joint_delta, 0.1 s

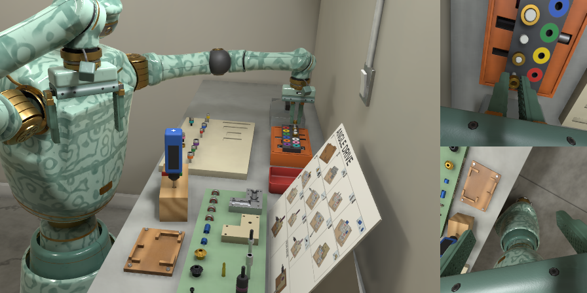R joints 154 64 -99 112 -118 152 -157, 378 -316 312, 1 0 -100, -53 -84 0, 110. L joints 105 58 -85 53 127 -118 -38, 577 541 90, 0 0 -100, -96 -29 0, 14. Torso joints 226. Base. Camera 904 -939 631, -35 85 -40, 92 40 4

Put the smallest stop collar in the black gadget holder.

L494502501504496507498486 B500500500
